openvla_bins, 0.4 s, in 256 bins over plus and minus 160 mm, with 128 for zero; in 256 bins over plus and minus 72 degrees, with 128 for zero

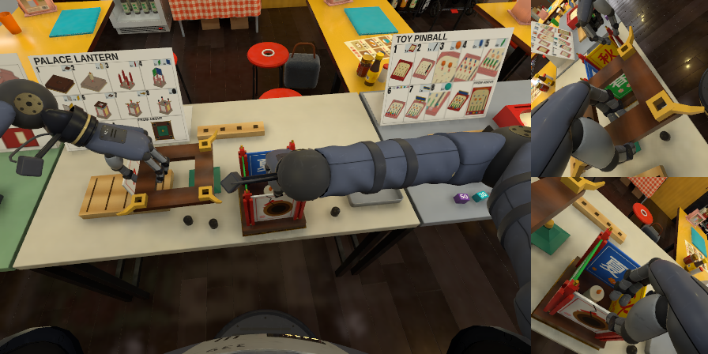R 23 22 571, 0 56 83, -14 -82 55, 16, tips 15 32 123, 23 63 125, 6 64 125, -10 40 65, -22 39 59. L -255 -2 549, 0 55 83, -99 12 -8, 33, tips 15 -23 124, 24 -71 125, 7 -71 126, -10 -43 56, -22 -42 51. Base. Head 0 56. Camera 693, 0 -56 -83

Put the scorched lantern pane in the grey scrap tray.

128 142 148 128 128 128 54 128 125 129 128 130 128 129 129 128 128 128 129 129 128 129 128 128 128 128 128 128 50 128 128 128 128 128 128 128 128 128 128 128 128 128 128 128 128 128 128 128 128
